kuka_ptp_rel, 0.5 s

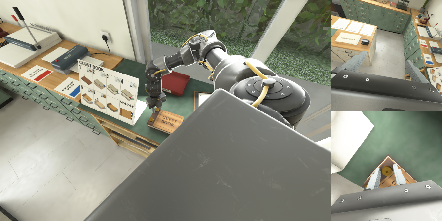R joints 71 46 -103 93 -63 -14 -32, 469 -357 63, 0 0 -100, -23 -97 0, 35. L joints 40 120 -6 130 -66 -1 -35, 399 563 626, 79 26 -56, 31 -95 0, 110. Torso joints 932. Base. Head -46 56. Camera 100 -51 755, 39 -40 -83, -72 -69 0

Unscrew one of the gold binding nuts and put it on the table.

R: PTP_REL {A1 -1.91, A2 0.21, A3 3.43, A4 -0.38, A5 -1.86, A6 -0.93, A7 18.67}
R: GRIP(0.0)
L: PTP_REL {A1 -0.09, A2 -0.02, A3 0.02, A4 -0.12, A5 0.02, A6 0.00, A7 -0.08}
